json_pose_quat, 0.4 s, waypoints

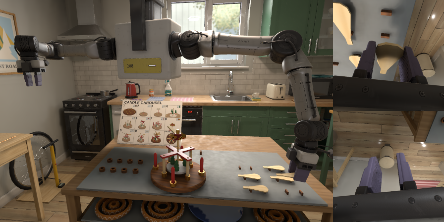R 340 -430 1287, 1 0 -100, -48 87 0, 28. L 175 681 959, 0 -11 -99, 99 14 -1, 41. Base. Camera 948 469 1360, -90 -36 -23, -37 93 -1
{"right": {"position": [0.340, -0.430, 1.287], "rotation": [0.003, -0.250, 0.968, 0.001], "gripper": 0.028}, "left": {"position": [0.175, 0.681, 0.959], "rotation": [0.036, 0.654, 0.755, -0.041], "gripper": 0.041}, "base": [0.000, 0.000, 0.000]}

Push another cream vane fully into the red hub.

{"left": {"position": [0.226, 0.569, 1.032], "rotation": [-0.070, 0.777, 0.625, -0.020], "gripper": 0.031}}
